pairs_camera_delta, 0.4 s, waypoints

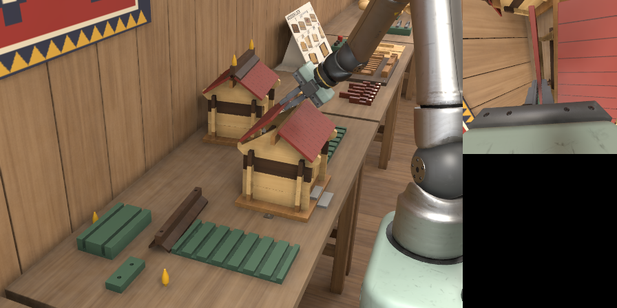R 148 -137 1427, -69 47 56, 61 79 9, 7. Base. Camera 787, 1 -90 -45

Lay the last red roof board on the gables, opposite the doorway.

position x=-4 y=+8 z=+7 rotation rx=+0.2 ry=-1.0 rz=+0.8 grip=-7 | base forward=+0 left=+0 turn_left=+0.0
